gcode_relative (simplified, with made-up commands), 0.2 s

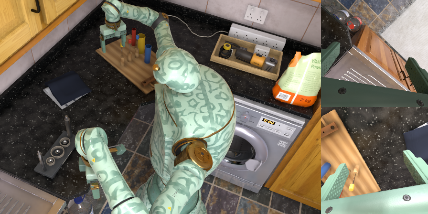R 286 -455 290, 0 0 -100, 92 40 0, 92. L 377 239 296, 0 0 -100, 0 100 0, 110. Base. Camera 328 776 1256, -16 -65 -75, -99 14 9

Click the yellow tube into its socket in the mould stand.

T1 G91 G1 X-3.0 Y-6.1 Z-1.1 A0.1 B0.0 C-1.3 S92.0
